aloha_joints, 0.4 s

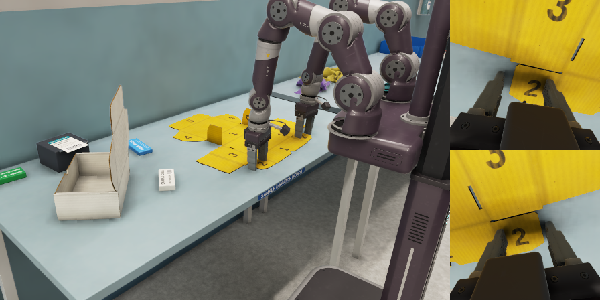R joints -1 18 51 99 21 11 -14, 361 -166 15, 1 7 -100, -9 -99 -7, 62. L joints 0 27 37 109 33 8 -27, 361 170 15, 1 -7 -100, 9 -99 7, 63. Torso joints 699. Base. Camera -254 1195 601, 54 -73 -42, -80 -60 3
[-0.008, 0.477, 0.638, 1.902, 0.567, 0.138, -0.464, 0.67, -0.023, 0.320, 0.891, 1.733, 0.367, 0.199, -0.245, 0.66, 0.699, 0.000, 0.000, 0.000]

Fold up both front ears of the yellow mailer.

[-0.056, 0.492, 0.618, 1.903, 0.575, 0.142, -0.423, 0.67, -0.064, 0.345, 0.860, 1.733, 0.350, 0.203, -0.196, 0.66, 0.698, 0.000, 0.000, 0.000]
